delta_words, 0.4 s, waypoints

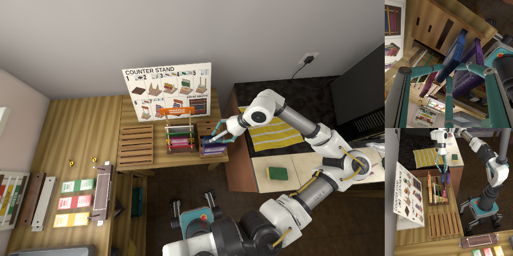R 105 726 236, -44 90 -5, 10 0 -100, 26, tips 0 -20 200, 17 10 200, -16 10 200. Camera 890, 0 93 37, 100 0 0

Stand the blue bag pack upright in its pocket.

R down 1 tipaway 0 close 20t500507498i492494497m509494497
